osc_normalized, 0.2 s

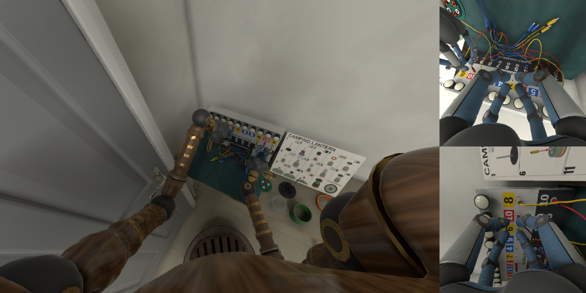R 568 -377 177, 81 -59 -1, 41 57 -71, 27, tips 0 -23 179, 24 0 179, 1 24 179, -23 0 179. L 643 -149 254, 22 -45 -87, -16 86 -49, 19, tips 0 19 179, 20 0 178, 0 -19 179, -20 0 179. Base. Head -10 54. Camera 105 -14 945, 57 -11 -81, -18 -98 0

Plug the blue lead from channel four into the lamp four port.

[-0.065, 0.037, 0.013, 0.000, 0.000, 0.000, 0.68, 0.000, -0.009, 0.000, 0.011, 0.000, 0.003, -0.008, 0.011, 0.001, -0.013, 0.001, 0.000, 0.000, 0.000, 0.000, 0.000, 0.000, 0.000, 0.81, 0.000, 0.000, 0.000, 0.000, 0.000, 0.000, 0.000, 0.000, 0.000, 0.000, 0.000, 0.000, 0.000, 0.000, 0.000, 0.000, 0.000]
